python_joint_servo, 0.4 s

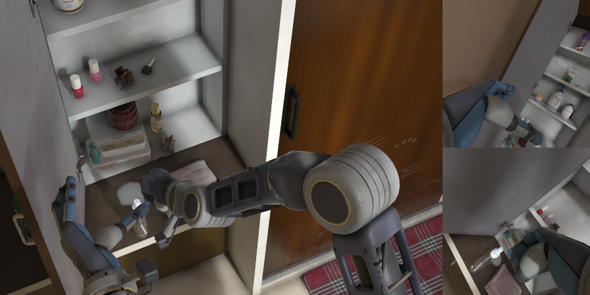R joints -7 39 26 109 25 -21 -34, 735 153 180, 22 16 -96, 87 42 27, 0, tips 17 37 67, 15 41 105, 5 36 63, -8 34 55. L joints 16 -38 -17 139 105 25 -39, 511 232 583, 84 -52 -13, -54 -83 -14, 81, tips 13 10 103, 18 -89 104, 3 -89 105, -11 -90 102. Torso joints 329. Camera -8 227 1404, 55 -16 -82, -27 -96 1
right.servo_j([-0.125, 0.682, 0.445, 1.909, 0.445, -0.368, -0.593])
right.gripper.move(0.000)
right.move_thumb(0.017, 0.037, 0.067)
right.move_index(0.015, 0.041, 0.105)
right.move_middle(0.005, 0.036, 0.063)
right.move_ring(-0.008, 0.034, 0.055)
left.servo_j([0.274, -0.659, -0.295, 2.429, 1.830, 0.431, -0.679])
left.gripper.move(0.081)
left.move_thumb(0.013, 0.010, 0.103)
left.move_index(0.018, -0.089, 0.104)
left.move_middle(0.003, -0.089, 0.105)
left.move_ring(-0.011, -0.090, 0.102)
torso.move(0.329)

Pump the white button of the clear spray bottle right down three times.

right.servo_j([-0.181, 0.708, 0.385, 1.847, 0.465, -0.309, -0.650])
right.move_thumb(0.018, 0.037, 0.068)
right.move_index(0.014, 0.041, 0.105)
right.move_middle(0.005, 0.036, 0.062)
left.servo_j([0.274, -0.658, -0.296, 2.429, 1.830, 0.432, -0.679])
